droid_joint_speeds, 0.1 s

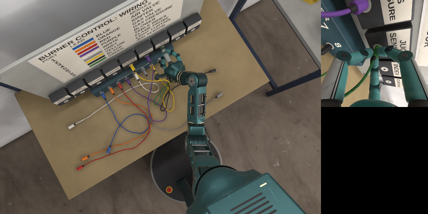R joints 31 12 97 41 -84 7, 599 -159 172, 94 -10 -32, 15 -72 68, 8, tips 0 -11 150, 13 7 151, -10 6 151. Torso joints 756. Base. Camera 269 62 1281, 11 -6 -99, -51 -86 0

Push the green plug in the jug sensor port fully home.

[0.00, -0.01, 0.03, 0.00, -0.01, 0.01, 0.93, 0.000, -0.022, 0.020, 0.030, 0.015, 0.033, -0.036, 0.018, 0.035, 0.000, 0.000, 0.000, 0.00]
